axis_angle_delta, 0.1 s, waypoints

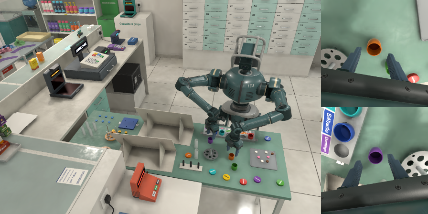R 400 -133 69, -1 0 -100, 68 74 -1, 58. L 508 42 69, 1 0 -100, 46 89 0, 58. Base. Camera 1739 147 1335, -72 -36 -60, -41 91 -6

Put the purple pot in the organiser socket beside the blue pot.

right position: 0.4 0.0 -3.3; rotation: 0.90 0.24 -0.36 0.6
left position: -0.1 0.0 -3.4
base: 0.0 0.1 0.0
